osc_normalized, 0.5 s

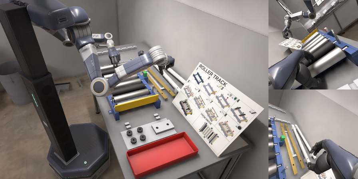R 362 -552 231, 25 5 -97, 95 17 25, 30, tips 15 24 124, 24 69 126, 6 69 125, -10 40 65, -21 39 59. L 425 -81 59, -16 -29 -94, 46 82 -34, 62, tips 15 -8 124, 24 -85 126, 6 -85 125, -10 -41 63, -22 -40 57. Base. Camera -445 -994 794, 61 50 -61, 63 -78 -1

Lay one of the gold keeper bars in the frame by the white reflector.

[0.000, 0.000, 0.000, 0.000, 0.000, 0.000, 0.38, 0.000, 0.000, 0.000, 0.000, 0.000, 0.000, 0.000, 0.000, 0.000, 0.000, 0.000, 0.000, 0.000, 0.000, 0.000, 0.034, 0.064, 0.360, 0.000, 0.000, 0.000, -0.29, 0.000, -0.006, 0.000, 0.000, 0.000, 0.000, 0.000, 0.000, 0.000, 0.005, 0.008, 0.015, 0.001, 0.003, 0.012, 0.000, 0.000, 0.000]
